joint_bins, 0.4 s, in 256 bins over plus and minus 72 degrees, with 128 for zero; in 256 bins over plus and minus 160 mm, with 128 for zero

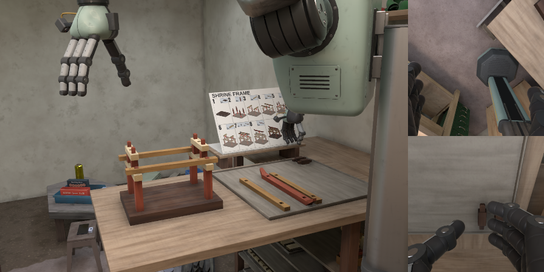R joints 94 89 -125 76 -63 0 114, 307 -710 130, -8 -10 -99, 82 -57 -1, 28, tips 0 -23 145, 23 23 147, 0 22 147, -23 22 147. L joints -15 138 28 121 -67 41 -121, 429 314 486, 0 0 -100, 0 -100 0, 126, tips 0 76 145, 23 -74 147, 0 -74 147, -23 -74 147. Torso joints 927. Base. Camera -117 880 559, 47 -85 -24, -88 -48 -3

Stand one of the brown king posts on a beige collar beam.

114 121 122 110 145 141 131 56 128 128 128 128 128 128 128 128 128 128 128 128 128 128 128 128 128 128 128 255 128 128 128 128 128 128 128 128 128 128 128 128 128 128 128 128
